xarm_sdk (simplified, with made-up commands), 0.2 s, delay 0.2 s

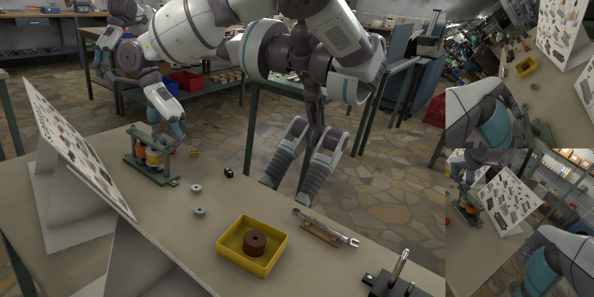R 572 -533 202, 0 0 -100, 94 35 0, 44, tips 21 26 153, 30 90 155, 6 90 154. L 682 -71 114, -1 0 -100, 17 -99 -1, 0, tips 24 -45 132, 27 -73 136, 9 -54 84. Base. Camera 1152 531 514, -67 -57 -47, -67 74 7
right.set_servo_cartesian([572.4, -533.1, 201.7, 179.9, -0.2, 110.4])
right.set_gripper_position(316)
right.move_thumb(21.5, 25.8, 153.4)
right.move_index(29.5, 90.4, 154.9)
right.move_middle(6.1, 90.3, 154.4)
left.set_servo_cartesian([681.9, -71.3, 114.2, -179.7, 0.3, 9.5])
left.set_gripper_position(0)
left.move_thumb(24.5, -45.4, 132.1)
left.move_index(26.8, -72.8, 135.6)
left.move_middle(8.5, -54.2, 84.0)
base.move(0.0, 0.0, 0.0)

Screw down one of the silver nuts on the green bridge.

right.set_servo_cartesian([573.1, -532.2, 201.7, 180.0, -0.2, 110.4])
right.move_thumb(21.5, 25.9, 153.4)
right.move_index(29.5, 90.0, 154.9)
left.set_servo_cartesian([684.3, -68.1, 112.1, -180.2, 0.3, -41.3])
left.move_thumb(24.6, -48.5, 130.9)
left.move_index(27.8, -67.0, 132.6)
left.move_middle(8.6, -55.2, 79.0)
